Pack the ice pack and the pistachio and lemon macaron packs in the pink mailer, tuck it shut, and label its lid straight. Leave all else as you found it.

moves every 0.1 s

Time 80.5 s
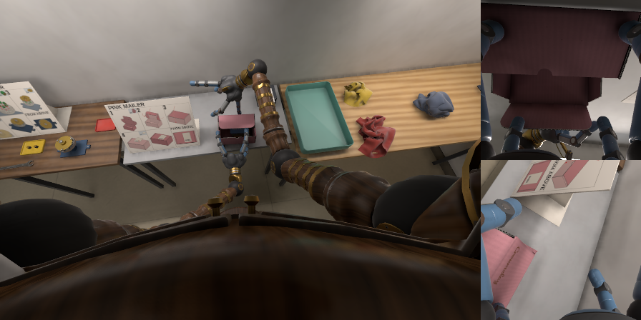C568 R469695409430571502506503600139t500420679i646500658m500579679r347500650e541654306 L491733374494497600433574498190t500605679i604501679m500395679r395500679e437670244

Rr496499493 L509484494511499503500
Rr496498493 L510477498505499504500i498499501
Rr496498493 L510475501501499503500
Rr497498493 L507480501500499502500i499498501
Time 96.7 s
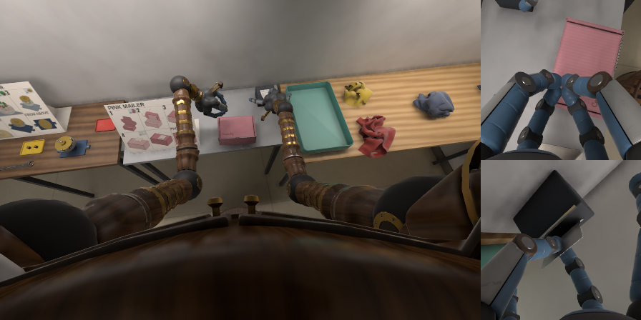C568 R546728443489562578491421561000t500492678i616500677m500507678r375500673e555664285 L478708405555581519576459450004t500513679i512501679m501489678r488501679e453660289

R499467499r504500502
R497463496
R495464486
R491473470500501501500t500506497r502500501
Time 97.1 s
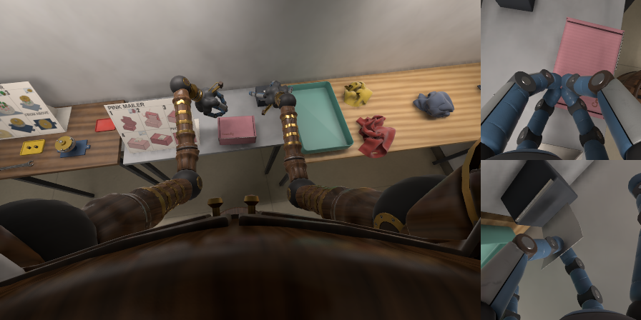C568 R545713440489562578491421561000t500492678i616500677m500507678r379500675e556666280 L478708405555581518576459450005t500513678i512502678m501489678r489501679e453659288

R487483458
R484492453501501500500 Lm501503499
R481499452501502500500
R479503454500502500500
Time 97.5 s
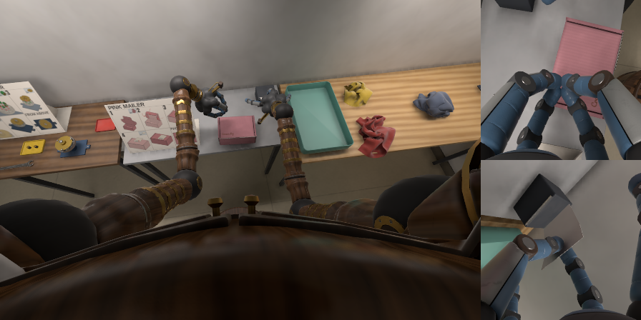C568 R538709421491561578493421561000t500492678i616500677m500508678r380500676e557670262 L478708405555581518576459450004t500513678i512502678m501489678r489501679e453660289

R475505456
R471506458500501500500
R468506462500502500500 Li496501498
R462505467
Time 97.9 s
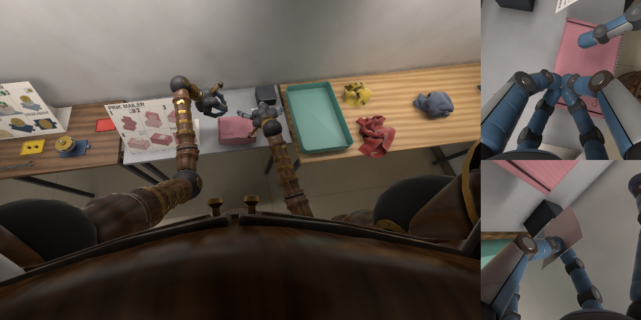C568 R526711403492562578494421562000t500492678i616500677m500508678r380500676e560670247 L478708406555581518576459450004t500513678i512502678m501489678r489501679e453659289

R458504473500501500500
R454503480500502500500 Lm501503498
R456502488
R465500495500501500500
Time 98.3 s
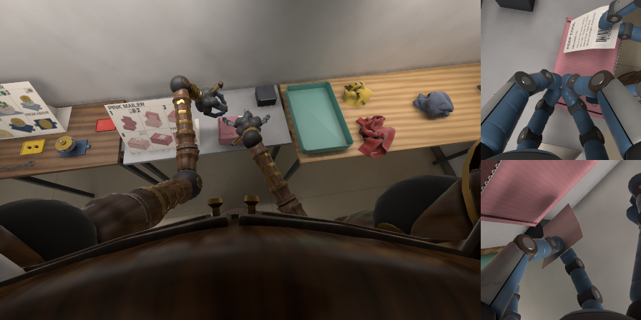C568 R506712394494562579496421561000t500492678i616500677m500508678r380500676e559670247 L478708406555581519576459450004t500513678i512502678m501489678r489501679e453659289

R478499498
R490498499
Lr503501498
hold
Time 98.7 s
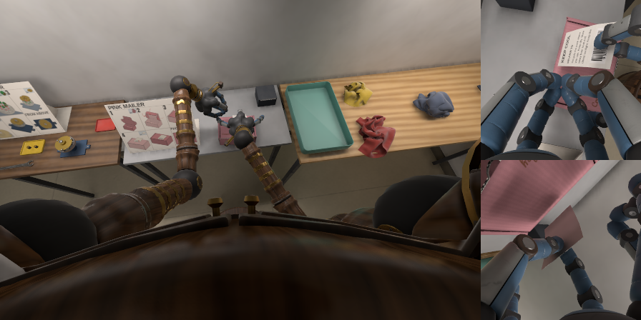C568 R500712394495562579496421562000t500492678i616500677m500508678r380500676e558670249 L478708406555581519576459450004t500513678i512502678m501489678r488501679e453659289

hold
Lm501504499
hold
hold
hold
Lm501503498
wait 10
Rt500506496m500492496r501500500
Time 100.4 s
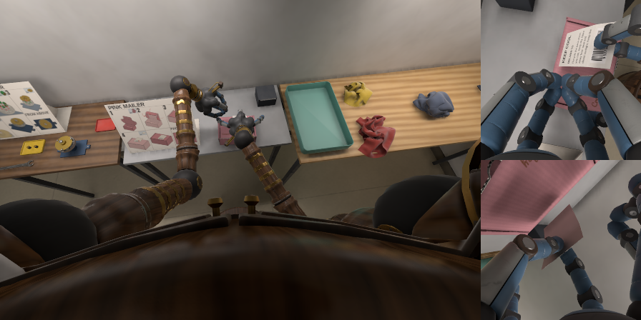C568 R500712394495562578496421562000t500492678i616500677m500508678r380500676e558670249 L478708406555581519576459450004t500513678i512502678m501490678r488502679e453659289

hold
hold
Rm500492495r503500501
hold
hold
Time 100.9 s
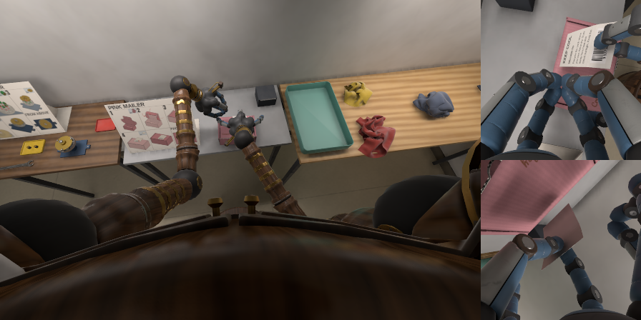C568 R500712394495562578496421562000t500492677i616500677m500507678r384500677e558670249 L478708406555581519576459450004t500513678i512502678m501490678r488502679e453659289

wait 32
Rt500507496m500493496
hold
hold
hold
hold
hold
hold
hold
R501504499 L504502499
R501509499 L509506500
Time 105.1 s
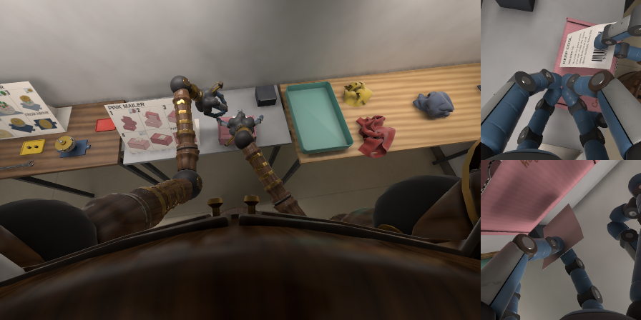C568 R501713394495562578496421562000t500492677i616500677m500508678r384500677e558670249 L478709406555581519576459450004t500513678i512502678m501490678r488502679e453659289

R502514498501500500500 L515511501
R502517496502500500500 L519515502
R502517492504500500500 L520516502
R501514490505500500500 L520516502
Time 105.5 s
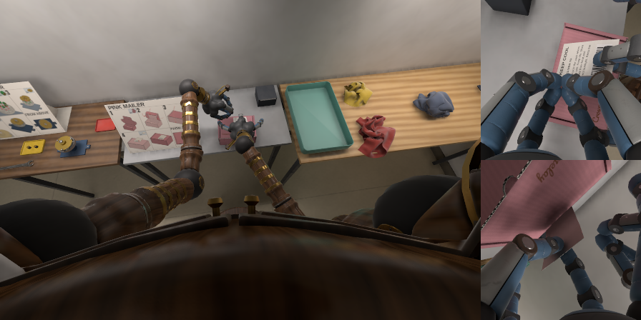C568 R501720393495559580496420559000t500492677i616500677m500508678r384500677e559670246 L486715407555581518576459450004t500513678i512502678m501490678r488502679e455659290

R500513489505500500500 L521515501
R501512489504499500500 L521516501500500499500
R501512490503499501500 L519516501r504501498
R501510492503500501500 L517516501
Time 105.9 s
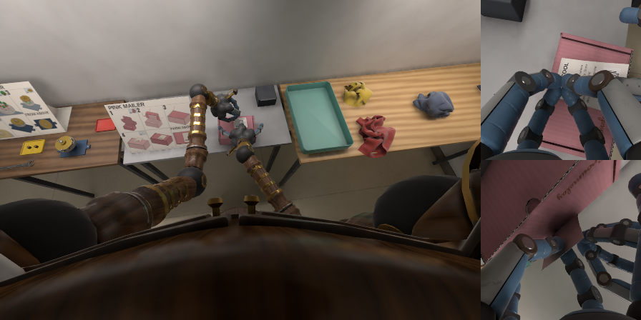C568 R502726389494554584496416554000t500492677i616500677m500508678r384500677e560670242 L495723408556581518576458450004t500513678i512502678m501490678r488502679e457658291

R500508493 L513516500
R500505495 L510515498
R500501497 L507511498
L504508498
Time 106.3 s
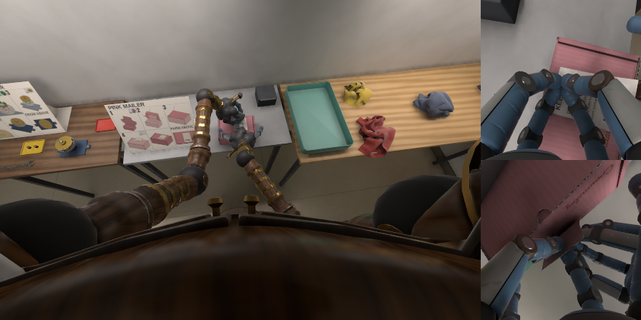C568 R502729387494553584497415553000t500492677i616500677m500508678r384500677e560670241 L500730408556581518576458450004t500513678i512502678m501490678r488502679e458657292

L501509498
L500510498
L500501497t500498498
L500495494i496500498r502499499
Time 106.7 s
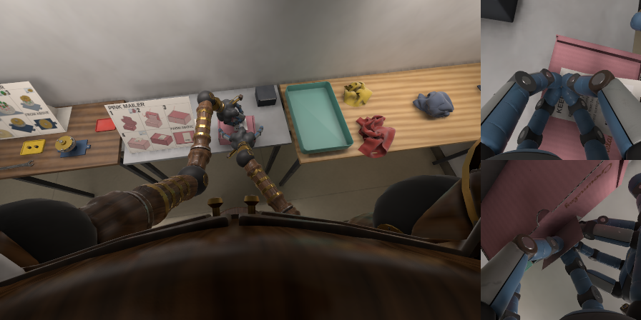C568 R502729387494553584497415553000t500492677i616500677m500508678r384500677e560670241 L501732408556581518576458450004t500514678i512502678m501490678r489502678e458657292

L501494489
L501497487
L500504490
L500508496
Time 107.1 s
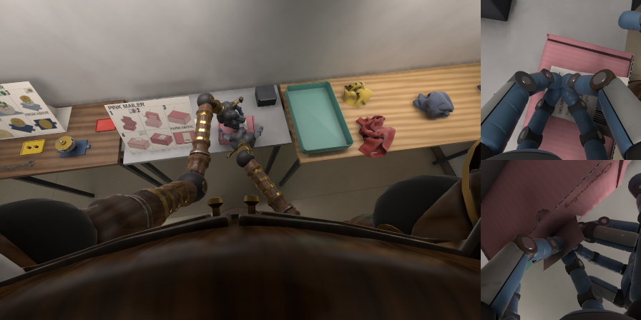C568 R502729387494553584497415553000t500492677i616500677m500508678r384500677e560670241 L501732404556581518576459450004t500514678i512502678m501490678r489502678e457660287

L500509499
L500510499r502499499
Lr501498499
Lt500497498
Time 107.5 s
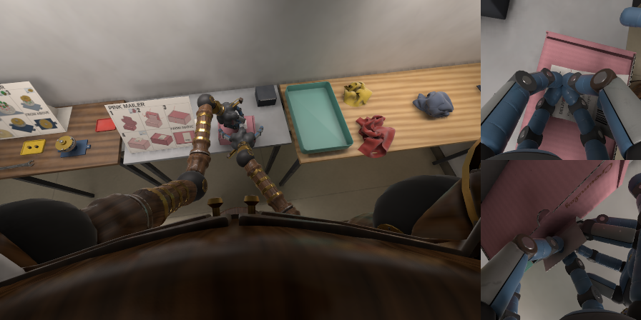C568 R502729387494553584497415553000t500492678i616500677m500508678r384500677e560670242 L501733404556581518576458450004t500515678i512504679m502492676r491504677e457659289

Li496499498r500497500
Lt500497498r500496500
L501508498i497499498m499499500
Lt500497498r499496500
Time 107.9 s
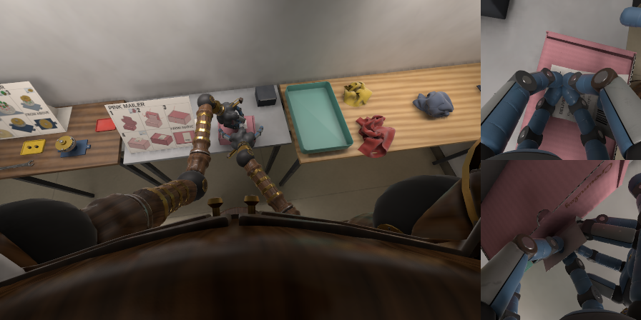C568 R502729387494553584497415553000t500492678i616500677m500509679r384500677e560670242 L501733404556581518576458450004t500516678i513504679m502493676r491504677e457659289

Lr499495500
hold
hold
hold
Lr498495501
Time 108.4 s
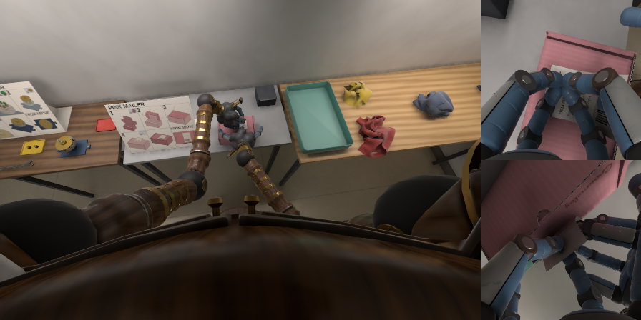C568 R502729387494553584497415553000t500492678i616500677m500509679r384500677e560670242 L501733404556581517576458450004t500516678i513504678m502492676r490504676e457659289

hold
Lr498494501
Li497500499
hold
hold
Li497500498
hold
Lr498493501
Lr498493500
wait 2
Lr498493501
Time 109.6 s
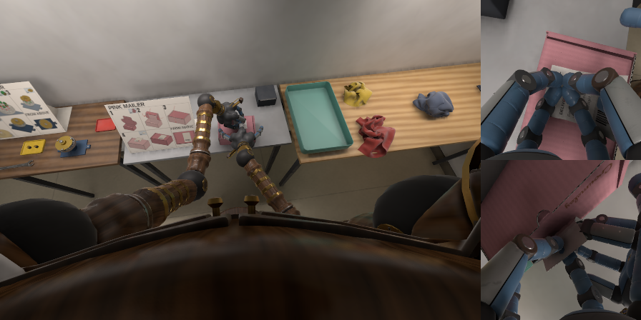C568 R502729387494553584497415553000t500492678i616500677m500509679r384500677e560670242 L501733404556581517576458450004t500516678i513504678m502493675r490504676e458659289

hold
hold
hold
hold
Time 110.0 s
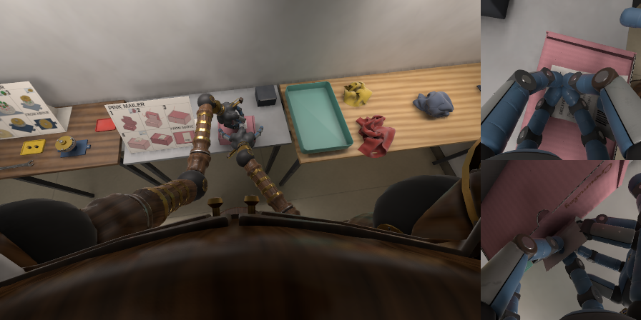C568 R502729387494553584497415553000t500492678i616500677m500509679r384500677e560670242 L501733404556581517576458450004t500516678i513504678m502492675r490504676e458659289

hold
Lr498493501
Lm499498501
hold
hold
hold
Lr498493501
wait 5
R500500499 Lr498492501
hold
